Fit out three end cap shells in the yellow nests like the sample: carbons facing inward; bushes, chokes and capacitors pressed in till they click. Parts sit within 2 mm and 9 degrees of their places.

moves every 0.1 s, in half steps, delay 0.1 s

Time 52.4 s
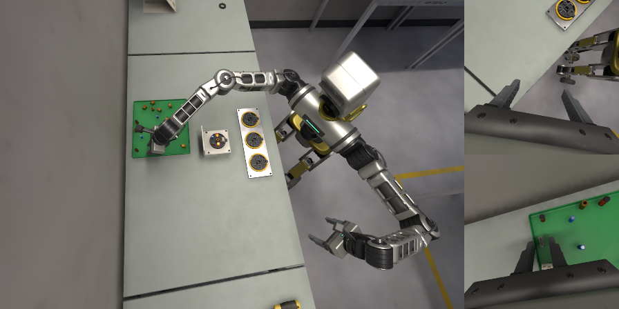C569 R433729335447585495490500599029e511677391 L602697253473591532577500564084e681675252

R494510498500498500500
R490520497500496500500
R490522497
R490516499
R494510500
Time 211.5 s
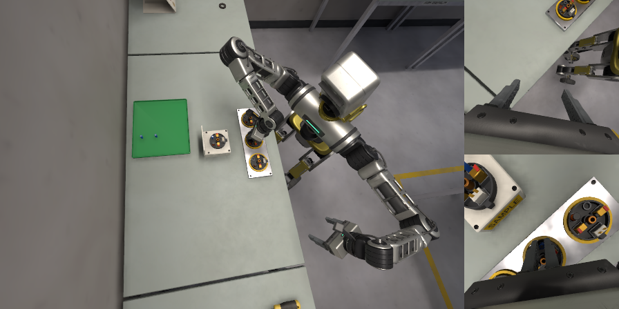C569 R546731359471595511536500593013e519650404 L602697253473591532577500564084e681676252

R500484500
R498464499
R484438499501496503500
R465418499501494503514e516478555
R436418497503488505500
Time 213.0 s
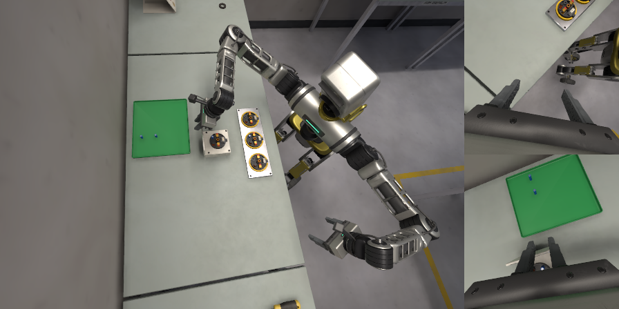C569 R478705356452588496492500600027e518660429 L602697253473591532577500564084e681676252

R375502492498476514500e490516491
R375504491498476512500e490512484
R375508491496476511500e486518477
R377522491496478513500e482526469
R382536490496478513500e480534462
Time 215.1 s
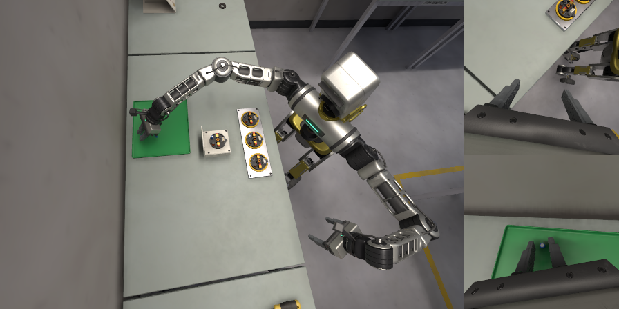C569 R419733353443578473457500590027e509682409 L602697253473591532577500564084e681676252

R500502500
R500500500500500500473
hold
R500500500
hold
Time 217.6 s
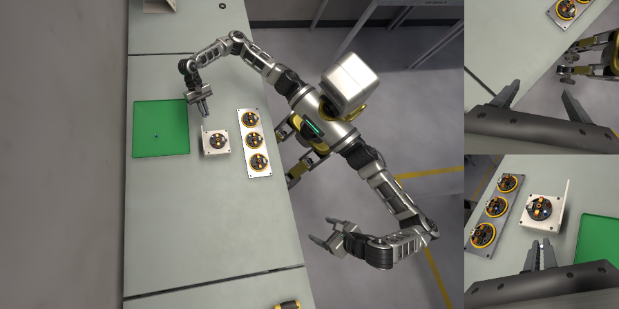C569 R501714375541578453426499433008e526685454 L602697253473591532577500564084e681676252

R619500535501420498500
R619502535503422499500
R615504534503424499500
R608510531501428498500e495490490
R585526524501442498500
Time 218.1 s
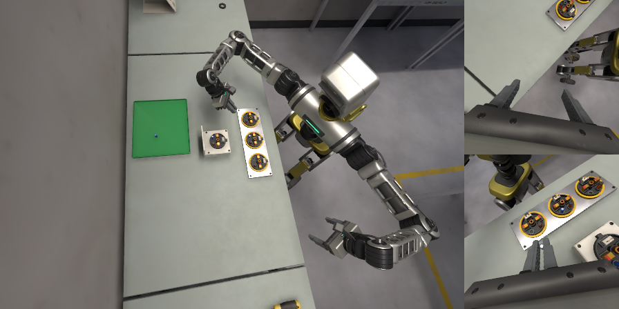C569 R533715384562578493490500401008e525684454 L602697253473591532577500564084e681676252

R558540516501460498500
R531540508501480498500
R511528504
R502514501
hold
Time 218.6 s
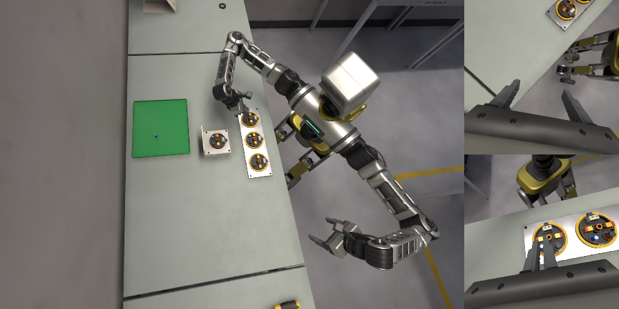C569 R544724387562578509515500401008e525685453 L602697253473591532577500564084e681676252

R500500500500498500500
hold
R500500500500500500500
hold
R500506500
R498514499
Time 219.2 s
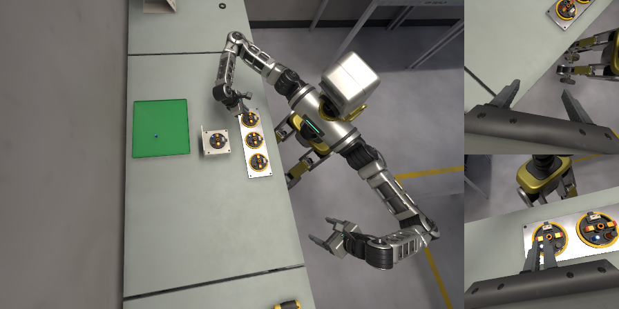C569 R544724387562578509515500401008e524685453 L602697253473591532577500564084e681676252

R498520499
R500522500
R500522500
R500518500
R500510500
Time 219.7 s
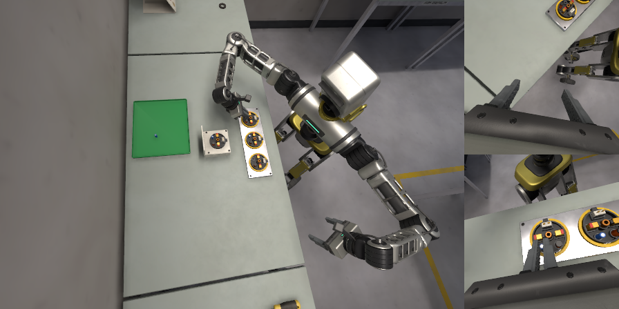C569 R544729387562578510515500401008e524686453 L602697253473591532577500564084e681676252

hold
hold
R500504500
R500510500
R500512500
R500516500
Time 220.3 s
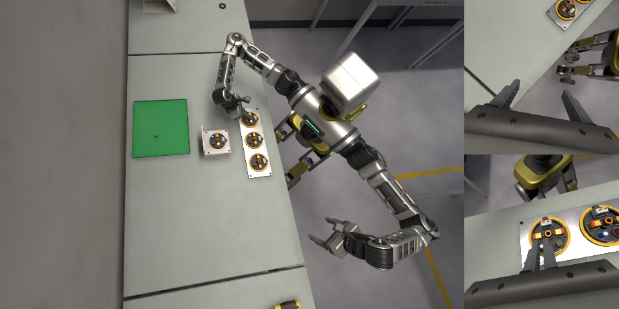C569 R544730387563577510515500401008e524686453 L602697253473591532577500564084e681675252

hold
hold
R501506498
R501500498
R501498498
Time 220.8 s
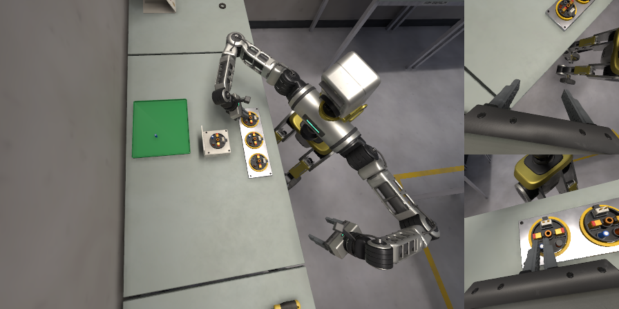C569 R544731387563577510515500401008e524686452 L602697253473591532577500564084e681676252

R500498500499500502510
R500498500500500500506
hold
hold
hold
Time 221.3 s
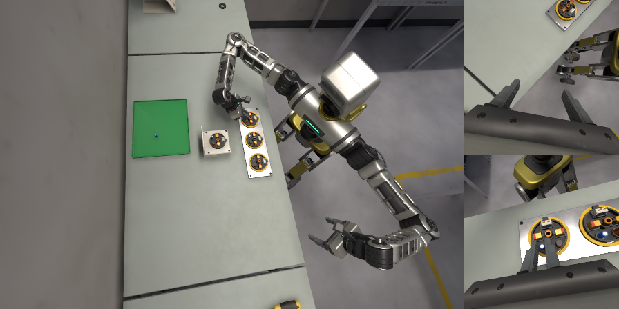C569 R544730387562578510515500401014e524686452 L602697253473591532577500564084e681676252

hold
R500484500
R498464499500502500500
R488436492499512502500
R472412481499526502513
R449412463501548503500
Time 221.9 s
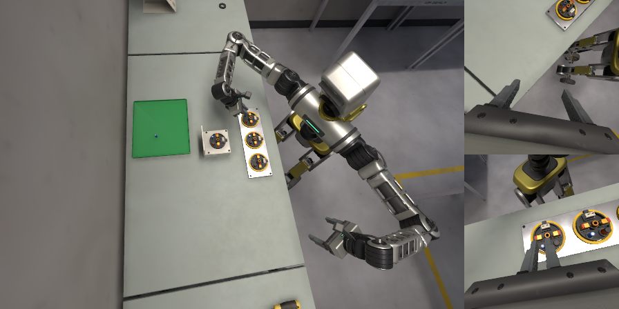C569 R541717385562578503505500400016e525684453 L602697253473591532577500564084e681676252

R427428446501570504500
R413456437500582506500
R406480437503586505500e502490501
R403496441505588506500
R400500444505590506500
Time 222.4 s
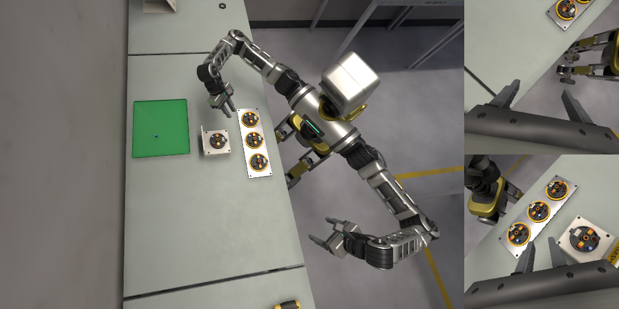C569 R518706369544582463436501424027e524681452 L602697253473591532577500564084e681675252

R398502450505590506500
R397502455505590506500
R397502462505590504500
R395502467508590502500e488478477
R391502472508588500500e483474467
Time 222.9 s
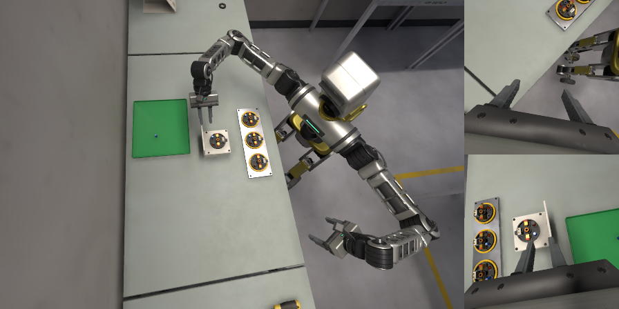C569 R489706358502586448400501498027e522678448 L602697253473591532577500564084e681676252

R389500480506588500500e480474458
R387504486506590500500
R386502490506590500500
R386514496508590496500
R387528500506588495500
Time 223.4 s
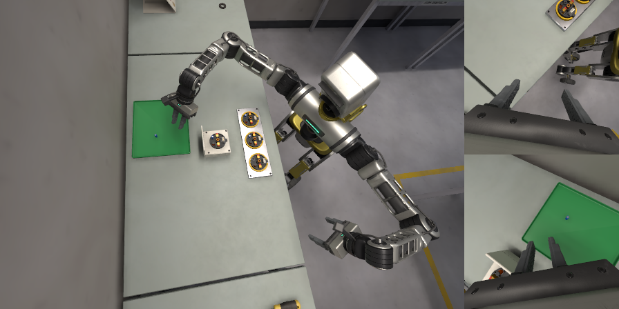C569 R459707355467589469432501574027e515671432 L602697253473591532577500564084e681676252

R395552501505580497500
R409576503503570497500
R436582503503548499500
R463576503502528501500
R485556502
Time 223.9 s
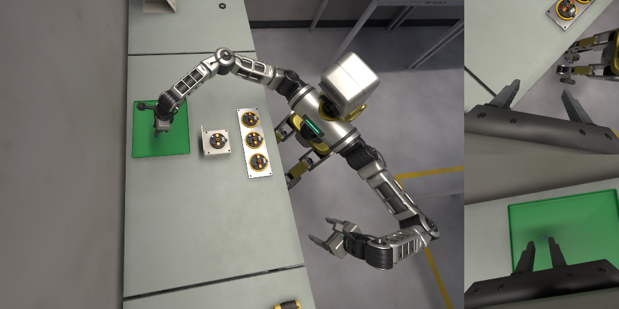C569 R438724355459591491481501598027e510675413 L602697253473591532577500564084e681676252

R496536501
R499518502
hold
R500500500500502500500
R500500500
